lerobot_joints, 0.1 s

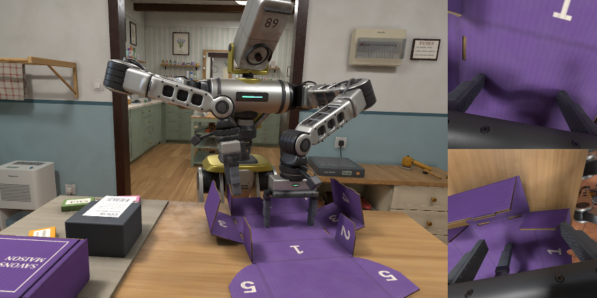R joints 104 44 -110 119 -90 67 -12, 395 -125 96, 12 14 -98, -99 6 -11, 110. L joints 95 9 -117 80 -80 65 -115, 463 13 15, 1 0 -100, -4 -100 0, 109. Torso joints 387. Base. Camera 1132 -298 355, -96 19 -21, 19 98 3
{"right_j1.pos": 103.9, "right_j2.pos": 43.8, "right_j3.pos": -110.2, "right_j4.pos": 119.1, "right_j5.pos": -90.5, "right_j6.pos": 66.7, "right_j7.pos": -12.4, "right_grip.pos": 100, "left_j1.pos": 95.4, "left_j2.pos": 8.6, "left_j3.pos": -117.1, "left_j4.pos": 80.1, "left_j5.pos": -79.7, "left_j6.pos": 65.2, "left_j7.pos": -114.5, "left_grip.pos": 99, "t1.pos": 386.7, "forward.pos": 0.0, "left.pos": 0.0, "turn_left.pos": 0.0}

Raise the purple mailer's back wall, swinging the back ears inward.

{"right_j1.pos": 103.3, "right_j2.pos": 43.9, "right_j3.pos": -109.2, "right_j4.pos": 111.4, "right_j5.pos": -87.5, "right_j6.pos": 64.1, "right_j7.pos": -20.4, "right_grip.pos": 98, "left_j1.pos": 94.6, "left_j2.pos": 7.7, "left_j3.pos": -117.8, "left_j4.pos": 79.1, "left_j5.pos": -80.0, "left_j6.pos": 65.3, "left_j7.pos": -114.7, "left_grip.pos": 100, "t1.pos": 384.2, "forward.pos": 0.1, "left.pos": 0.0, "turn_left.pos": 0.0}
